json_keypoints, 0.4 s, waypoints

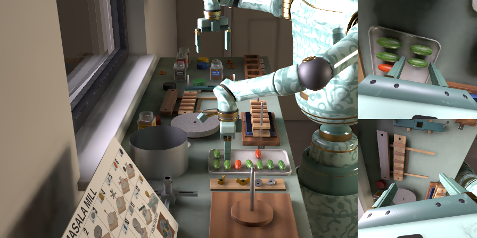R 397 -300 250, 0 1 -100, -100 1 0, 110. L 521 154 25, 0 -1 -100, -37 -93 1, 61. Base. Camera 1072 1487 774, -26 -88 -40, -95 29 -4
{"right": {"points": [397.1, -301.4, 370.3, 462.4, -301.1, 250.5, 332.4, -299.8, 250.2]}, "left": {"points": [521.5, 155.5, 145.2, 506.2, 116.8, 25.6, 536.2, 191.6, 24.7]}, "base": [0.0, 0.0, 0.000]}

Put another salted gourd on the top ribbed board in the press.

{"right": {"points": [396.9, -301.4, 370.4, 462.2, -301.0, 250.5, 332.2, -299.8, 250.2]}, "left": {"points": [521.5, 155.2, 144.9, 506.9, 117.8, 25.3, 535.8, 189.8, 24.4]}, "base": [0.0, 0.1, 0.000]}
